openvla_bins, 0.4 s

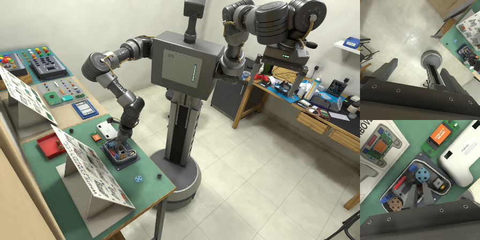R -338 131 1146, -46 71 54, -11 -64 76, 15. L 280 -103 650, -12 76 63, -92 -33 21, 110. Camera 914, 12 -77 -63

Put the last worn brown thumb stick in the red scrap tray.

128 128 128 128 128 128 20 128 128 128 128 128 128 255
